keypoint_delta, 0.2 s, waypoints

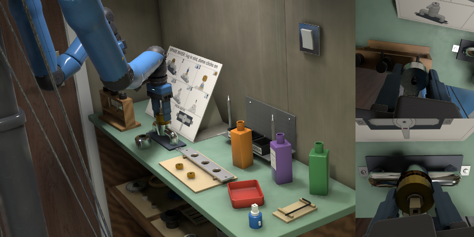R -130 702 1912, 0 100 0, 61 0 -79, 51. L -276 563 2096, 16 97 19, 47 10 -88, 38. Base. Camera 801, -4 35 94, 99 10 0

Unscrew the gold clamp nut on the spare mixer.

R502501503487499469511499529 L501500501495500508504502491 B500500500
